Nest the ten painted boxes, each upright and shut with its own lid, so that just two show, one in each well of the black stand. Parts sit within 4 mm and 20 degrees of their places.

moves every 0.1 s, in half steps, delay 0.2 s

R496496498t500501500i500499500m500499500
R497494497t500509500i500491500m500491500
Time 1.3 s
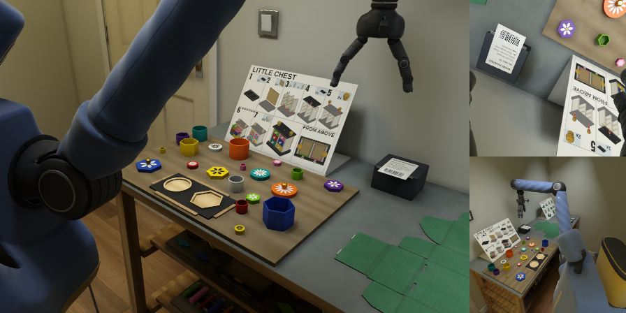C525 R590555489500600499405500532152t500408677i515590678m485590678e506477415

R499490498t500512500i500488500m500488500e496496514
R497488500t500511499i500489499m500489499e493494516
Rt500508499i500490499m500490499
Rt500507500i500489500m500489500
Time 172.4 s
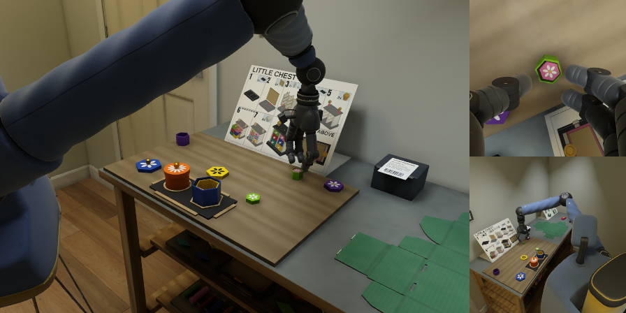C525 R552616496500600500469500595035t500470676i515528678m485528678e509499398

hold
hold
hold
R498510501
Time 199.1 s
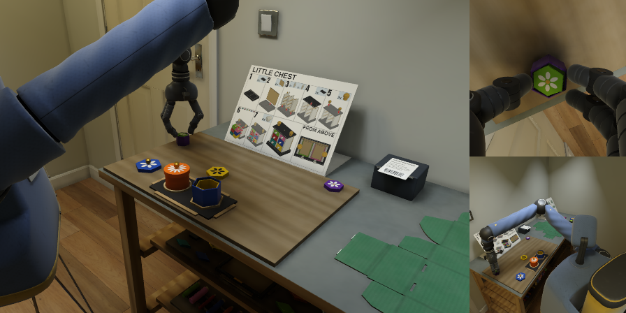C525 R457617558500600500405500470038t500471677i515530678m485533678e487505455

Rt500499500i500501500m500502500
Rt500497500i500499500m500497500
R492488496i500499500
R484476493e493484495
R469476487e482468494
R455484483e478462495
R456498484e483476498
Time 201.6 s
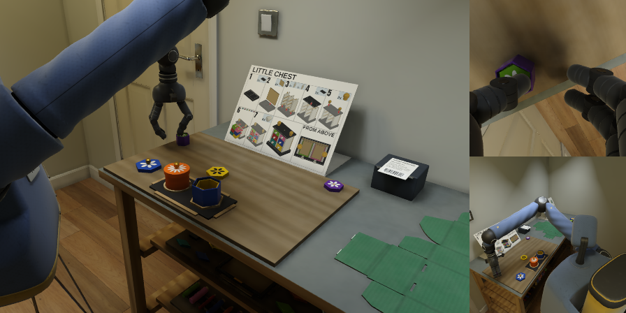C525 R448617554501600500405501470038t500470676i515530678m485531678e483499455

R503486503
R520478512t500499501
R537476524t500501499
R539492525
R531506521
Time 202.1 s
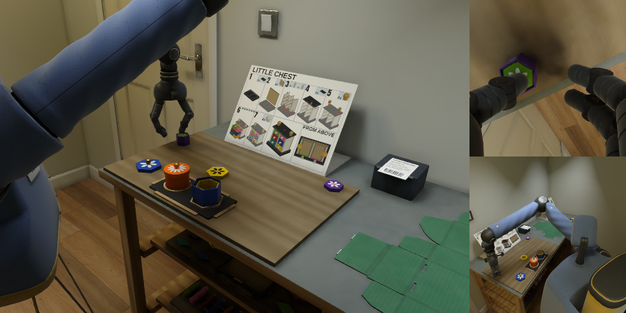C525 R449615555500600500405500470041t500467678i515530678m485531678e483499455

R516508513
hold
hold
hold
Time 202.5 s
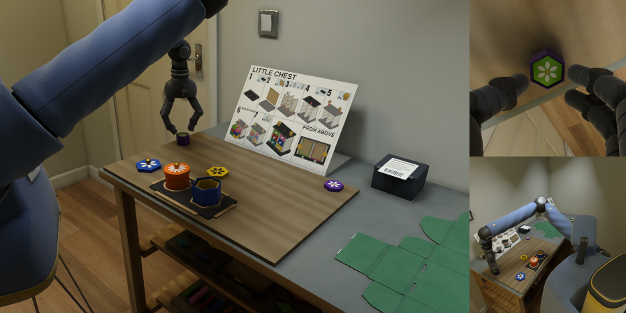C525 R456615560500600500405500470040t500468677i515530678m485531678e483500456

R499494498500502500500t500496500i500504500m500504500
R499492498500504500500t500495500i500505500m500505500
R499492498500508500500
R497494500500512500500
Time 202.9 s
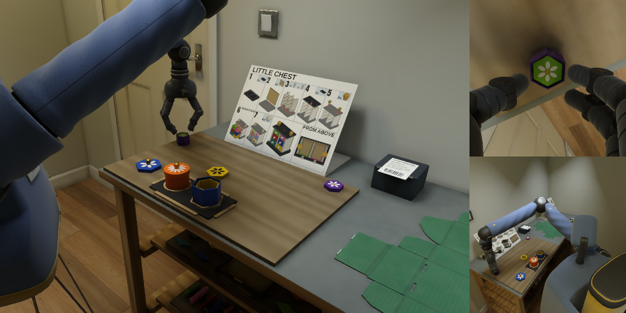C525 R456615560500600500404500470041t500467677i515531678m485531678e483500456

R498494501500516500500
R500494500500518500500e501502502
R500494500500516500500
R500494500500510500500
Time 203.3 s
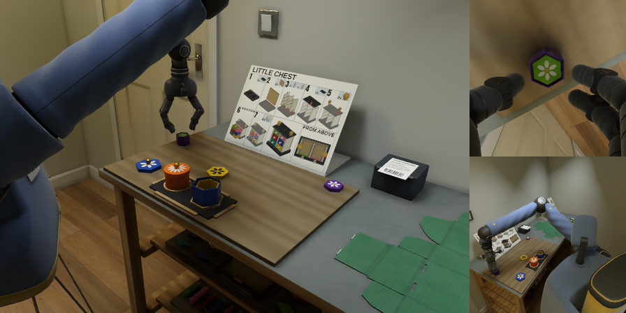C525 R456614560500600500402500479050t500463677i515535678m485535678e483500456

hold
hold
hold
R499512498
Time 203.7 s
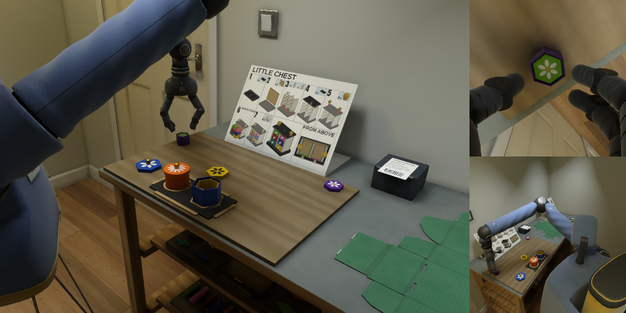C525 R457613560500600500401500487050t500463677i515535678m485535678e483500456

R499522498
R500522500
R498516501
R497514500
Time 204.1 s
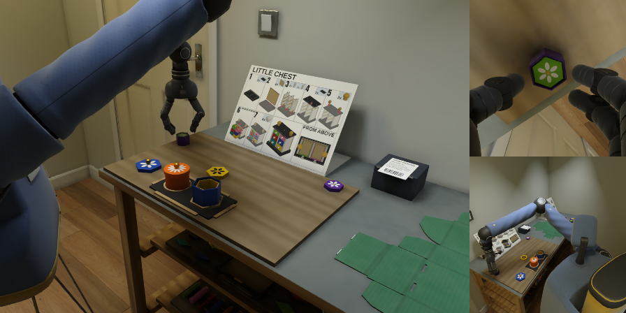C525 R457616560500600500401500486050t500463677i515535678m485535678e484502457

R497514500
R499510498
R499506498
hold
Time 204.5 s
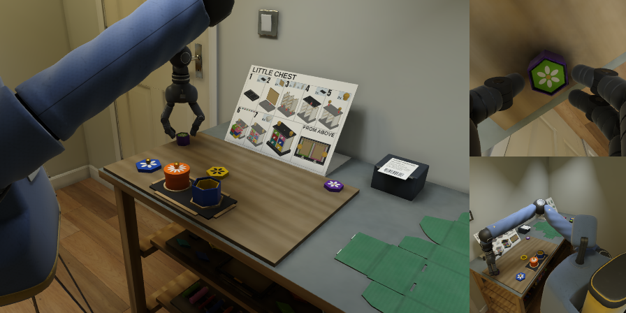C525 R457620560500600500401500486050t500463677i515535678m485535678e485504457

R497500500
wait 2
Rt500504500i500495500m500496500
Rt500505500i500494500m500495500
Rt500505500m500495500
Rt500501500i500499500m500499500
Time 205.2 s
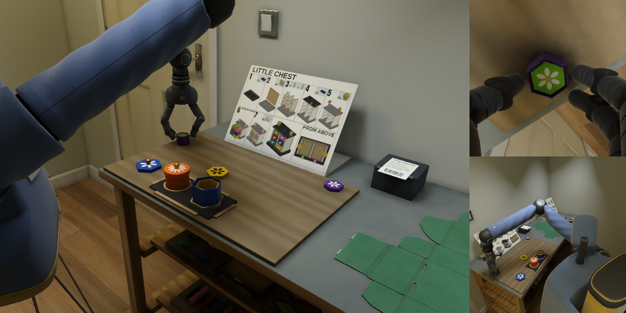C525 R457621560500600500401500486049t500464677i515534678m485535678e485505458

Rt500504499i500497499m500497499
Rt500506499i500495499m500495499
Ri500494499
R499494498t500505499
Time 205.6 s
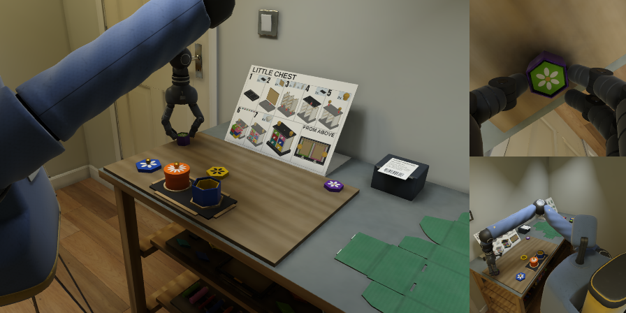C525 R457621560500600500401500486040t500468676i515530678m485531678e485504458

R499492498t500505499i500493499m500498500
R499486496i500493498
R502482490t500504499i500494498
R507476474500504500500t500502499
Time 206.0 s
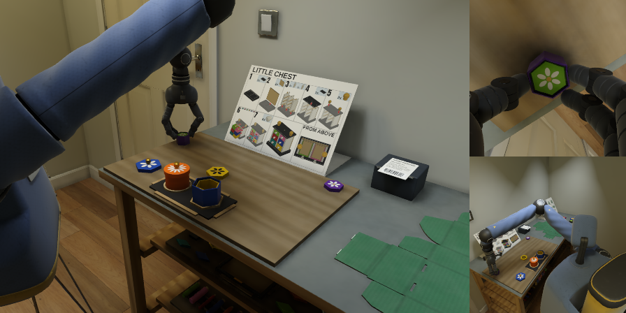C525 R457620560500600500401500486035t500470676i515530679m485526677e485504457

R511474457500508500500t500502500i500495499m500501500
R518472436500512500500i500496499e530482442
R522470417500514500500i500495499e537478425
R525470404500516500500t500503499
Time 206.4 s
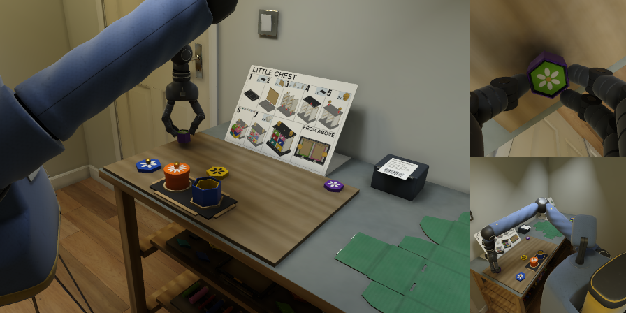C525 R458616555500600500401500489035t500470676i515529678m485525677e487502452

R530470398498518501500i500496499e531466405
R530472395497518500500t500502499m500501500e517452401
R527470395497518500500e518460399
R527474398498518501500t500503499i500495499e526480399
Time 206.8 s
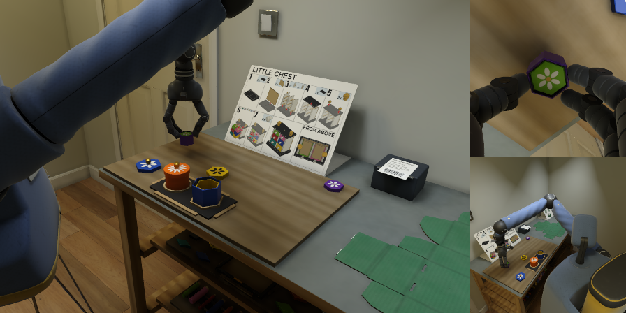C525 R464610535500600501400500501036t500470677i515530678m485526677e495496433

R531476397498518501500t500505499i500494499m500499500
R531476397497518500500m500498500
R530476398497518500500t500505499e520494395
R529478396498520501500e515494392
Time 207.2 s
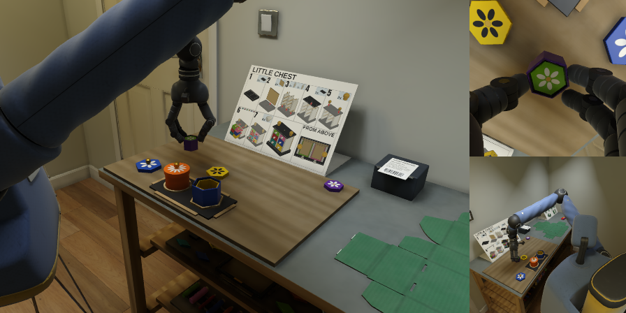C525 R470605513500600501401500514036t500470676i515529678m485527677e500489410

R529478396498520501500t500503499i500494499
R529480396497518500500t500502499i500495499m500501500e505496392
R528484399497516500500t500501500i500496499m500502500e481472394
R524490410497516500500e475472404
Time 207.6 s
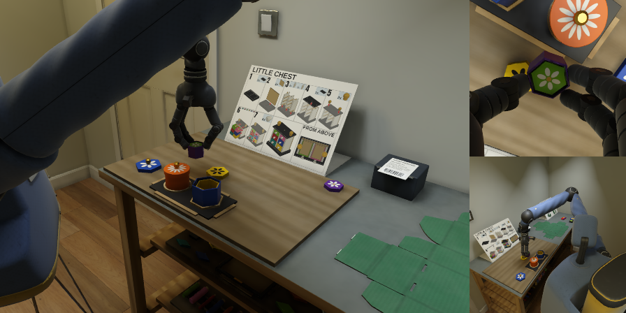C525 R477600490500600501404500528035t500470676i515530679m485525677e503488386

R522494425497514500500i500495499e489492421
R515506449498510501500t500503499e504512448
R509514470t500504499m500499500
R503512487497502500500
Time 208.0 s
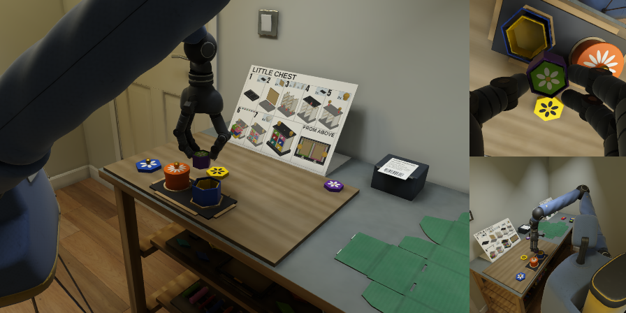C525 R482599470500600501408500539037t500469677i515529678m485527677e500484365

hold
hold
hold
Rt500503499i500496499m500501500
